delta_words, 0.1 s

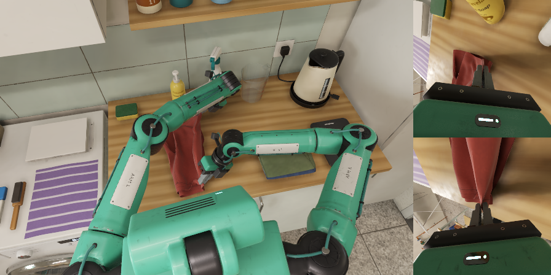R -30 934 447, -48 85 -21, 78 53 34, 6. L -49 904 741, -56 83 4, 79 52 33, 3. Base. Camera 1871, -1 83 56, 100 2 0

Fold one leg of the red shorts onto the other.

R right 3 down 9 away 1 tipnear 1 tipleft 1 close 6 L right 6 down 15 away 2 tipnear 1 tipleft 3 close 3 B500500500
